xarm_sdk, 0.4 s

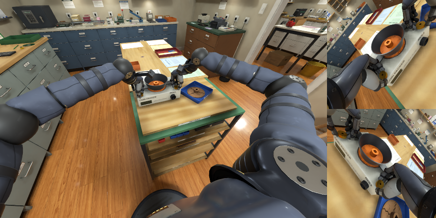R 575 -368 907, 0 0 -100, 98 22 0, 22, tips 15 27 125, 21 65 126, 4 63 126, -13 60 122, -27 64 109. L 610 -154 906, 0 0 -100, -85 52 0, 23, tips 15 -26 124, 21 -66 126, 4 -62 126, -13 -63 121, -27 -64 109. Base. Head -28 46. Camera 121 -38 1287, 61 -33 -72, -47 -88 0
right.set_servo_cartesian([574.6, -367.6, 907.1, -179.8, 0.0, 102.8])
right.set_gripper_position(197)
right.move_thumb(14.8, 26.9, 124.9)
right.move_index(21.3, 65.3, 125.8)
right.move_middle(3.8, 63.0, 126.2)
right.move_ring(-12.8, 60.2, 121.9)
right.move_little(-27.2, 63.7, 109.3)
left.set_servo_cartesian([610.0, -154.4, 906.2, -179.9, 0.1, -121.6])
left.set_gripper_position(203)
left.move_thumb(15.0, -26.1, 124.0)
left.move_index(21.1, -65.8, 125.9)
left.move_middle(3.9, -62.3, 125.9)
left.move_ring(-12.8, -63.2, 121.3)
left.move_little(-27.0, -63.7, 109.2)
base.move(0.0, 0.0, 0.0)
head.move(-28.1, 46.1)

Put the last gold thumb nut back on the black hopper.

right.set_servo_cartesian([574.6, -367.9, 913.6, -179.8, 0.0, 102.8])
right.set_gripper_position(40)
right.move_thumb(15.9, 46.0, 119.6)
right.move_index(20.3, 54.7, 123.6)
right.move_middle(3.8, 60.8, 124.0)
right.move_ring(-12.8, 58.7, 121.9)
right.move_little(-27.2, 60.4, 109.3)
left.set_servo_cartesian([610.0, -154.5, 911.1, -180.0, 0.2, -121.6])
left.set_gripper_position(42)
left.move_thumb(17.2, -46.9, 118.8)
left.move_index(20.1, -54.0, 122.6)
left.move_middle(3.9, -58.4, 123.8)
left.move_ring(-12.8, -57.8, 121.3)
left.move_little(-27.5, -60.9, 109.2)
